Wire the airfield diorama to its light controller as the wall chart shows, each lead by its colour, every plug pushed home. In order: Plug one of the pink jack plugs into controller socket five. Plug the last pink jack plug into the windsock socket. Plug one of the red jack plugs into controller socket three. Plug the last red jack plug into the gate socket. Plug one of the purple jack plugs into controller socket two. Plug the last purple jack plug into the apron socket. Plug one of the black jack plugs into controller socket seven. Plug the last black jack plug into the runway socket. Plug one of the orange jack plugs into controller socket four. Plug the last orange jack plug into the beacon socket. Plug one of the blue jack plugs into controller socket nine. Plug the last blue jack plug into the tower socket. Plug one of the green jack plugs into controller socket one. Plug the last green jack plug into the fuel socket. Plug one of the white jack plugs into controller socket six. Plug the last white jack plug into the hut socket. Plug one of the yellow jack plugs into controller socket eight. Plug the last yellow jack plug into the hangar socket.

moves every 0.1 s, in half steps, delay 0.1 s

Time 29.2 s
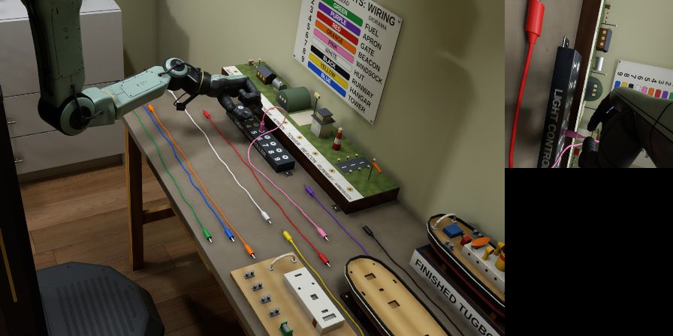C537 R520706593574546451559489580006t521538628i524573631m508553580r486550570e407674528

R528478440524564524500m500501506r500500505
R534488431525568518500r500500504
R535494425524570514500
R537494423525570510500
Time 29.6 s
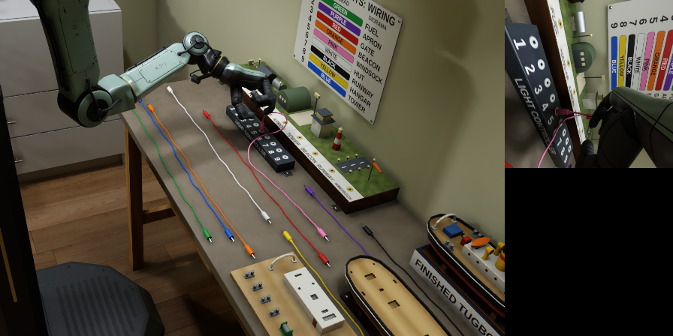C537 R523701580538568437589490544014t522533628i523579631m508553589r486548579e417673538

R537494423525570506500
R537496423526570502500
R537498421527570498500
R538496419525568494500
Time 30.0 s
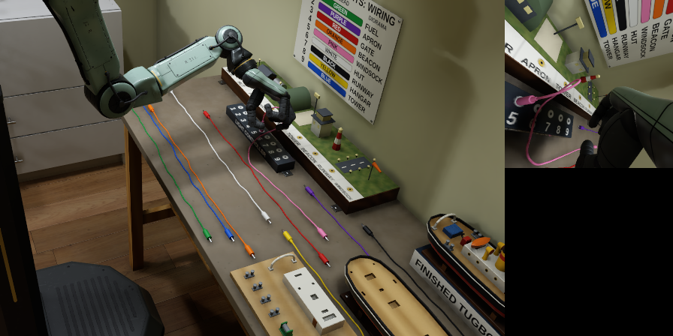C537 R530701561497583445598493484014t522533628i523580631m508553589r486548580e434670546

R538496419524568490500
R538496417522568488500
R536496419521568485500
R536494419519568481500
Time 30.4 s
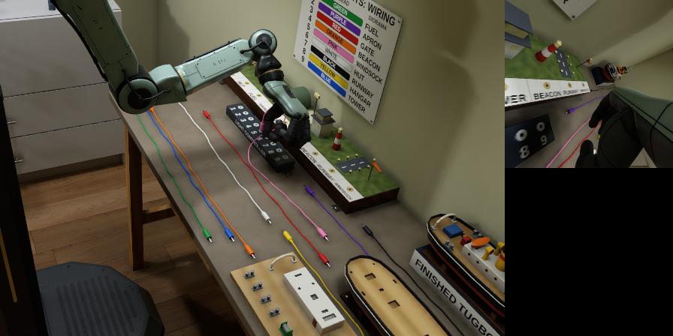C537 R536701547482592465581494441014t522533628i523580631m508553589r486548580e444667546

R536494419516566478500
R534492420512566478500
R534490420510566477500
R535488423508564475500
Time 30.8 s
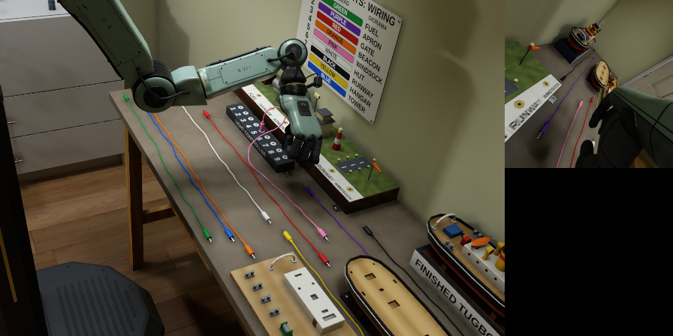C537 R544700530484598487539495408014t522533628i523580631m508553589r486548580e456662542

R535486425502564474500
R535484425500564476500
R532482432498558477500
R528482442495548479500
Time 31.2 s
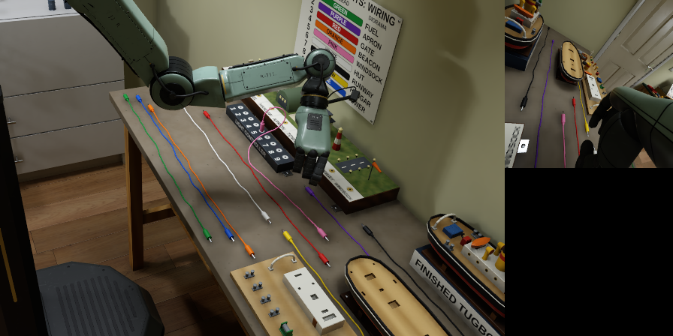C537 R554697511502600496483496402014t522533628i523580631m508553589r486548580e470653535

R522484453494538485500
R516484464496530489500
R510486475495520491500
R507492485497512495500
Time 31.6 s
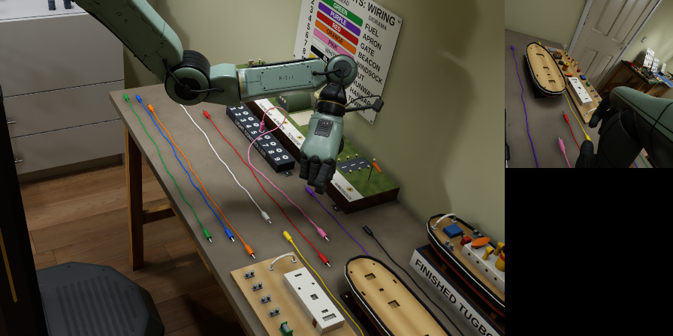C537 R558694502510599491458496409014t522533628i523580631m508553589r486548580e476649532

R503496492498506498500
R502498498
hold
hold
R500504502
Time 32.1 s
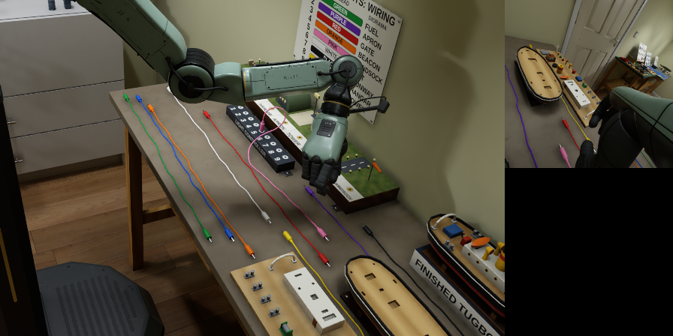C537 R559693500512599489453496412014t522533628i523580631m508553589r486548580e478647532

R500516500e500516500
R500530500e500534500
R500544500e500542500
R500552500e500540500
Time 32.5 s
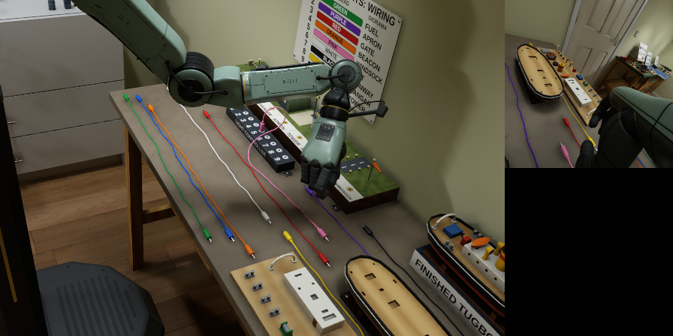C537 R559697500512599489453496412014t522533628i523580631m508553589r486548580e478651532

R500546500e500538500
R500536500e500538500
R500534500e500538500
R500538500e500540500
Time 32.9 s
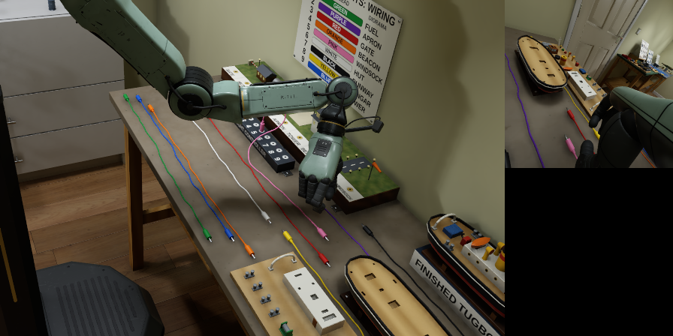C537 R559708500512599489453496412014t522533628i523580631m508553589r486548580e477662532

R500538500e500540500
R500530500e500540500
R500514500e502526500
hold
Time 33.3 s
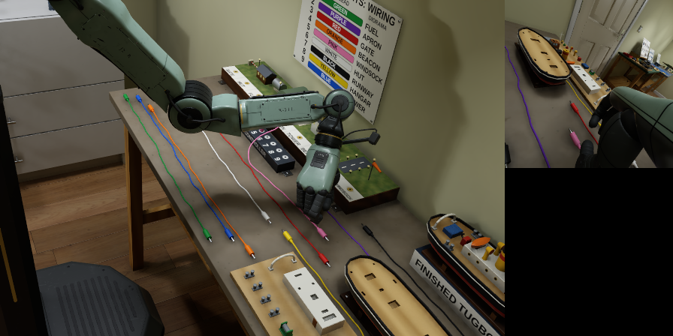C537 R559715500512599489453496412014t522533628i523580631m508553589r486548580e478669532

hold
hold
hold
R503512496503508505500
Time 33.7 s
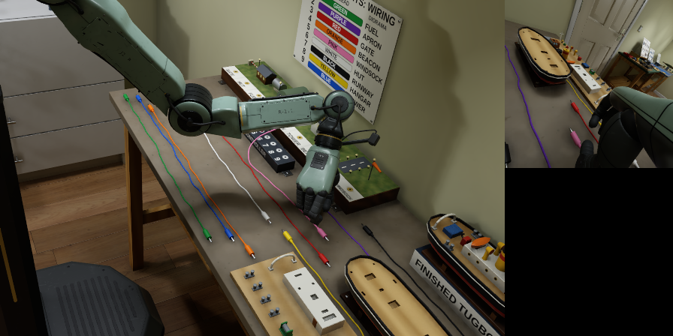C537 R559715500512599489453496412014t522533628i523580631m508553589r486548580e478670532

R503522492506514511500
R506528491508516513500
R506530491510516512500
R505530493509514510500
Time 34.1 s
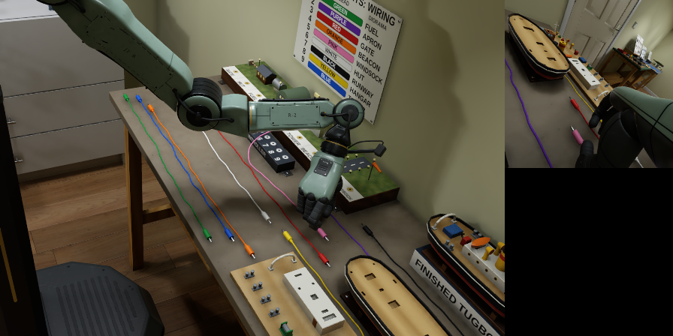C537 R560719498505600492445496416014t522533628i523580631m508553589r486548580e484663530

R503530494505510507500
R501528496503506505500
R500522498
R500514500502500500500
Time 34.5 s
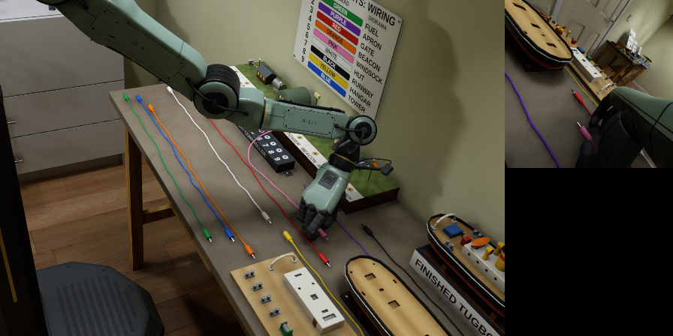C537 R560726497498600496439496421014t522533628i523580631m508553589r486548580e492653528

hold
hold
Rt501501501i500498501
Rt500504501i500495501
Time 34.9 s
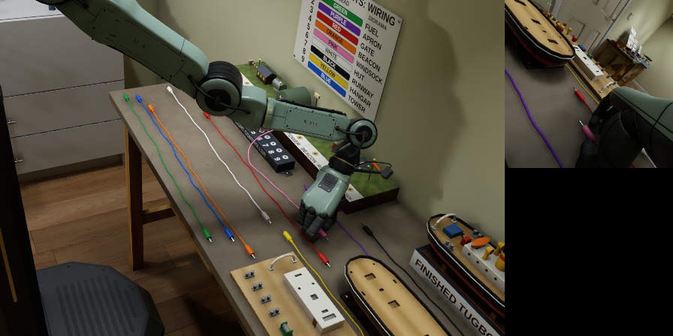C537 R560727497498600497439497421014t522533628i523579630m508553589r486548580e493652528

hold
Rt500504500i500495500
Ri500495500
Ri500495500
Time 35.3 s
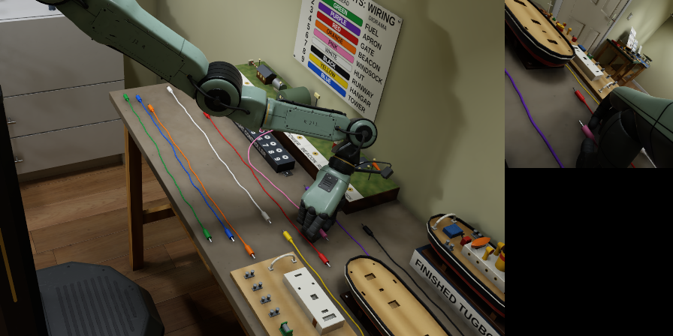C537 R560727497498600497439497421007t522537628i524574630m508553589r486548580e493652528

Rt500502500i500495500
Rt500502500i500496500
Rt500503501i500496501
Rt500499500i500500501
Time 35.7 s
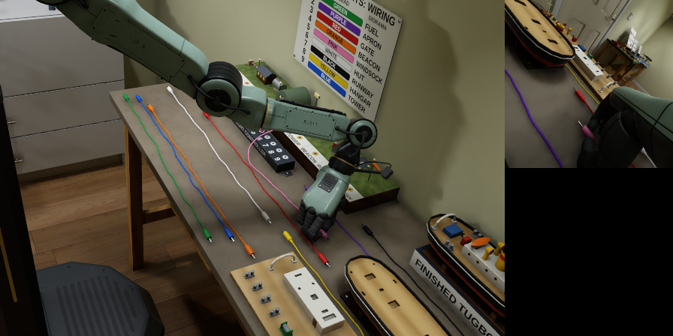C537 R560727497498600497439497421003t522539628i524569630m508553589r486548580e493652528

Rt501506497i501495497m500500498r500500498
Rt502512494i502489493m500500496r500500496
R500504500t502517492i503485491
R500498500m500500496r500500496
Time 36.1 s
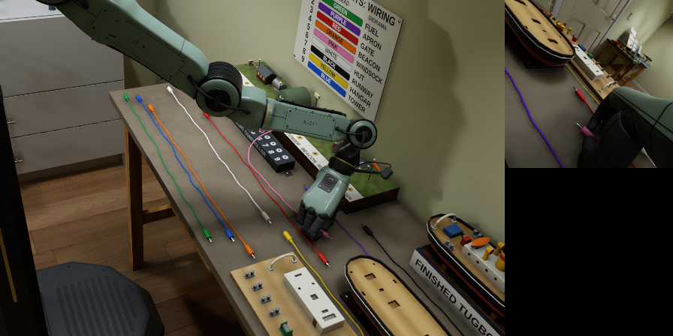C537 R560728497498600497439497421000t522541627i525566628m508553586r486548577e493652528

R500490500t503516493i503486493m500500496r500500497
R500480500498498500500i502485492m500500496r500500497
R500468502498494500500m500500496r500501497
R503450505500486500500m500500496r500501497
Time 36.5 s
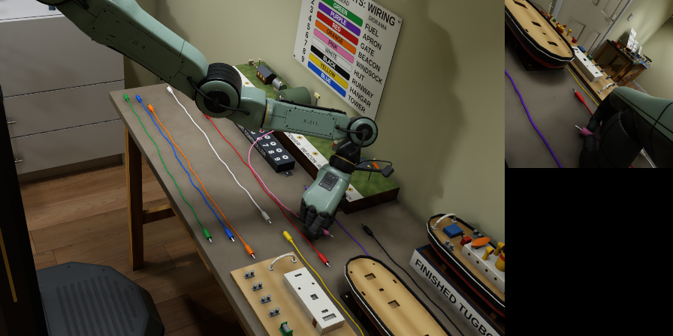C537 R560725497498600496440496420000t521543627i525566630m508553582r486548573e491655528

R509434506500474502500
R514428511501458506500m500500497r500501497
R516432515502444511500
R511442518502436512500m500501498r500501498
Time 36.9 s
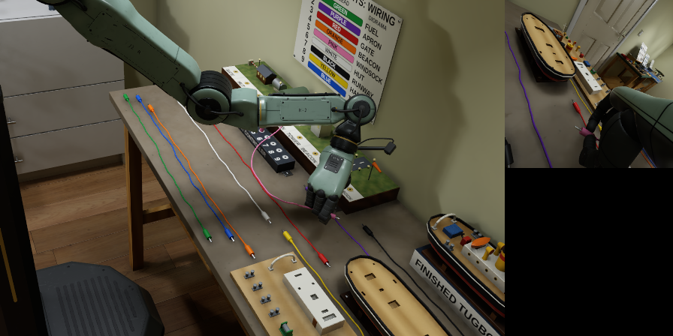C537 R563710499496600497462496408000t521543627i526566630m508553578r486550570e486661530

R505452521502434514500
R502462525499430516500r500502499
R504468527497426516500
R505474529495424515500
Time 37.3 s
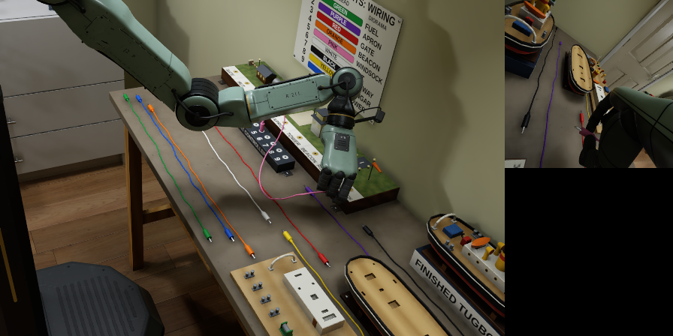C537 R564701503488599494507495400000t521543627i526566630m508554576r486551568e481667533

R507480530491422515500
R507484532490420512500
R507488534490420512500
R507492534488420510500
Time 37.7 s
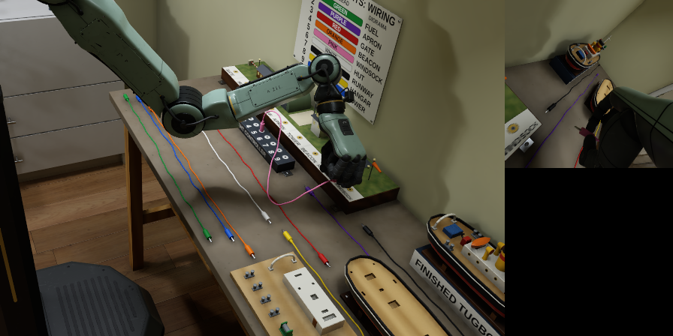C537 R565696509484597480563494423000t521543627i526566630m508554576r486552568e472674535

R507494534487420506500
R507494534485420504500
R507496534484420501500
R507498534486422500500t505516493
